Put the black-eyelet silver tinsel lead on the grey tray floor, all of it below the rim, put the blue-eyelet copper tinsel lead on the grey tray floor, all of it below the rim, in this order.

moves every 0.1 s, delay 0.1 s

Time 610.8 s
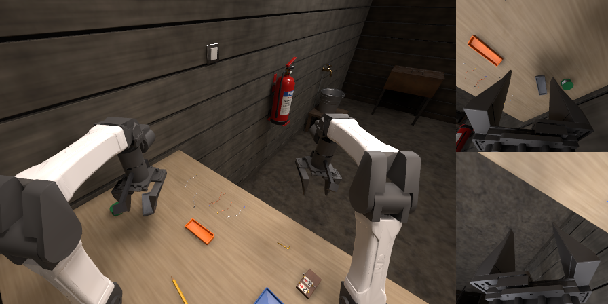C538 R576637366500600501400500502075 L435627341501600500400501502075 E501537

hold
E507510
E525532
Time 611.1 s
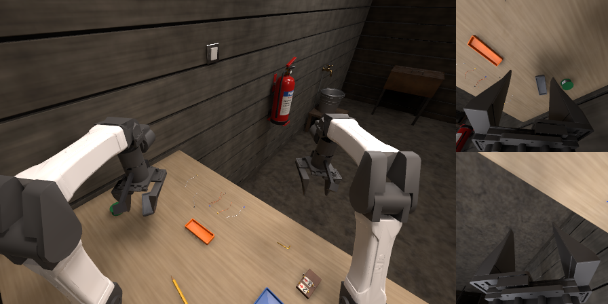C538 R576637366500600501400500502075 L435627341501600500400501502075 E501537

E543557
E552568
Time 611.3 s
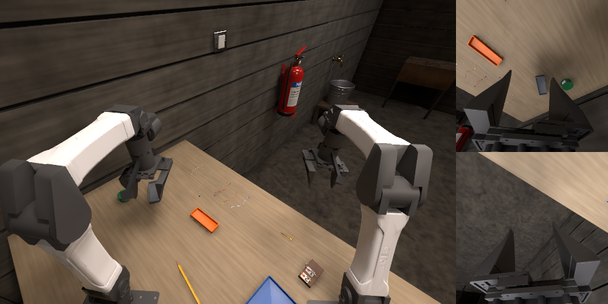C539 R582634361500600501400500506075 L440624343501600500400501506075 E504542

E543557
hold
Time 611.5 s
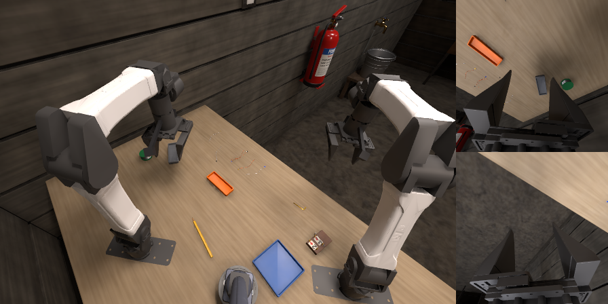C548 R595632356500600501402500517075 L452622353500600500402501517075 E511550

hold
hold
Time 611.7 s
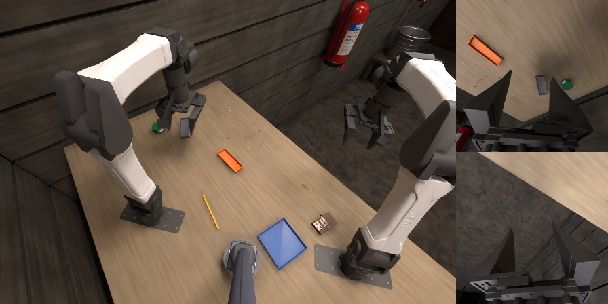C554 R607630351500600501403500523075 L464620356500600500403501523075 E514554

hold
hold
hold
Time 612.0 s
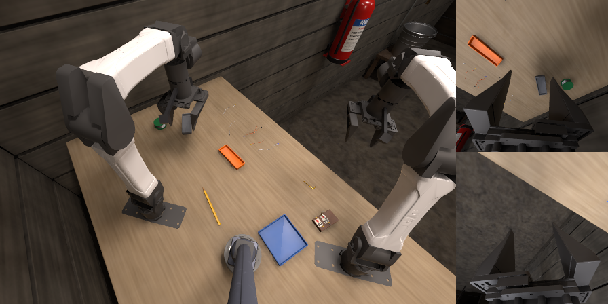C555 R605629355500600501403500523075 L462619361500600500403501523075 E514555

hold
L506505504500500500495
L513510509500499500484
L522517516500498500500
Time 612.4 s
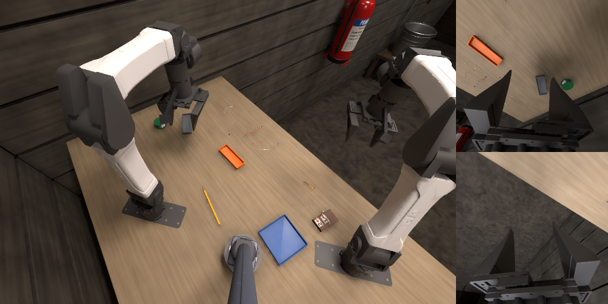C555 R605629354500600501403500523075 L463619361500600500403501524070 E514555

L529522521501497500487
L535527524501497501500
